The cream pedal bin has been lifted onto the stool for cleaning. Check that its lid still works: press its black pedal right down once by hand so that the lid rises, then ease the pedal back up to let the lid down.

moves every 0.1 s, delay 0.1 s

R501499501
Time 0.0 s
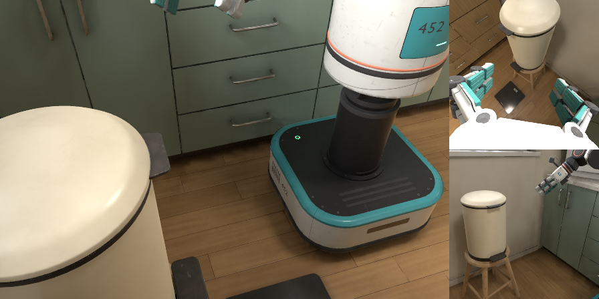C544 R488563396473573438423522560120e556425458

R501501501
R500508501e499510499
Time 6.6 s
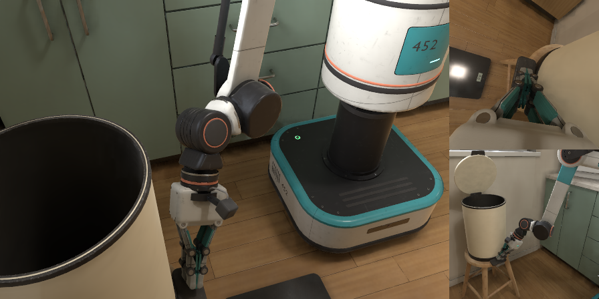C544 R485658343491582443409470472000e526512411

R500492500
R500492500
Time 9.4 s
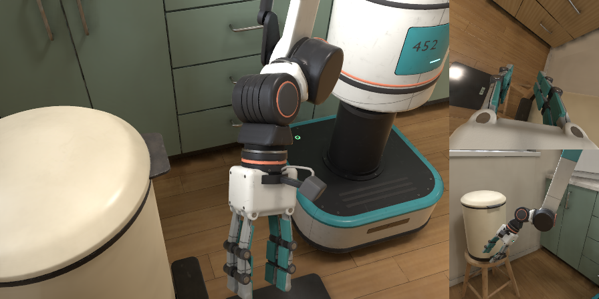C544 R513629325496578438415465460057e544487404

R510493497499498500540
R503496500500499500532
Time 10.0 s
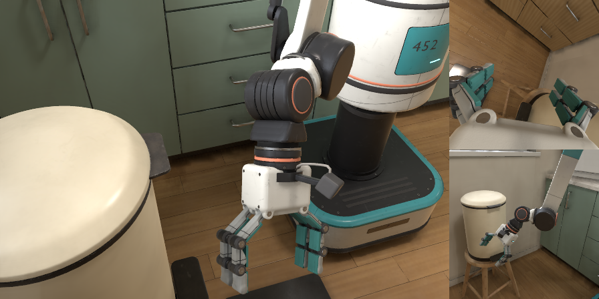C544 R516627324497578437416464459120e547484403

hold
hold
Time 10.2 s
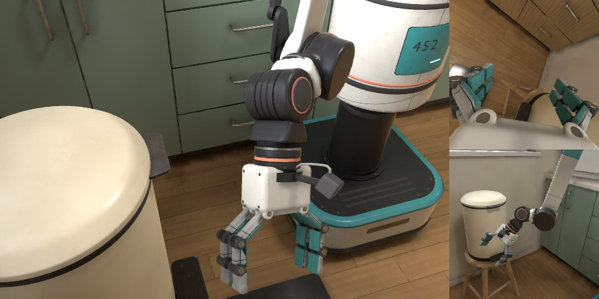C544 R516627324497578437416464459120e547484403

hold
hold
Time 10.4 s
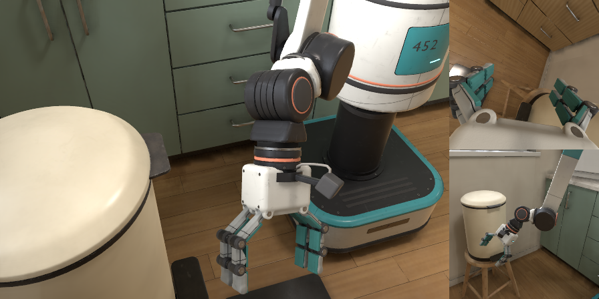C544 R516627324497578437416464459120e547484403

hold
hold
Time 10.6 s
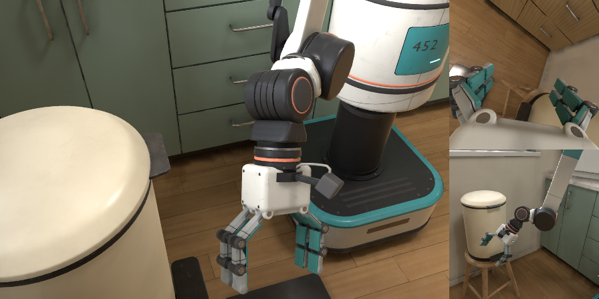C544 R516627324497578437416464459120e547484403

done
